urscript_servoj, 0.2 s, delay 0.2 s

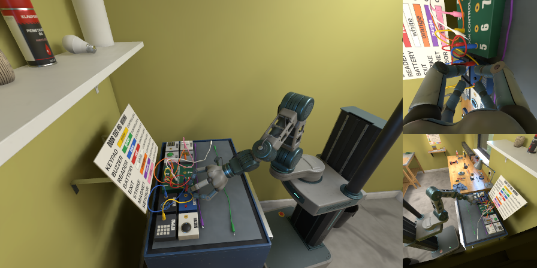R joints 1 -27 1 137 29 -9 -109, 689 41 1046, 84 -13 -53, -26 76 -59, 36, tips 0 -26 157, 26 0 158, 0 29 158, -26 0 158. Torso joints 594. Base. Camera 771 561 1676, -19 -81 -55, -97 23 -1
servoj([0.0244, -0.4781, 0.0244, 2.3827, 0.5094, -0.1589, -1.9065])
rq_move(198)
set_thumb([0.000, -0.026, 0.157])
set_index([0.026, 0.000, 0.158])
set_middle([0.000, 0.029, 0.158])
set_ring([-0.026, 0.000, 0.158])
set_torso([0.594])
set_base([0.000, 0.000, 0.0000])

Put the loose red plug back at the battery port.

servoj([0.0945, -0.4622, -0.0504, 2.2156, 0.3753, 0.2375, -2.0601])
rq_move(201)
set_middle([0.000, 0.027, 0.158])
set_base([0.000, 0.000, -0.0001])
